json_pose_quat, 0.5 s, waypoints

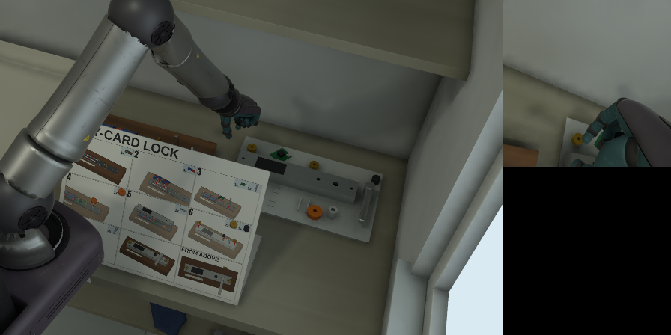R 621 -110 911, 1 0 -100, 99 -11 1, 12, tips 16 28 124, 15 66 125, 7 44 74, -10 40 66, -21 39 60. Base. Camera -358 -563 1938, 63 26 -73, 46 -88 9
{"arm": {"position": [0.621, -0.110, 0.911], "rotation": [0.001, 0.747, 0.665, 0.005], "gripper": 0.012, "thumb": [0.016, 0.028, 0.124], "index": [0.015, 0.066, 0.125], "middle": [0.007, 0.044, 0.074], "ring": [-0.010, 0.040, 0.066], "little": [-0.021, 0.039, 0.060]}, "base": [0.000, 0.000, 0.000]}

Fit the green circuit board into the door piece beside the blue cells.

{"arm": {"position": [0.702, -0.209, 0.864], "rotation": [-0.002, 0.835, 0.549, 0.000], "middle": [0.007, 0.044, 0.075]}}
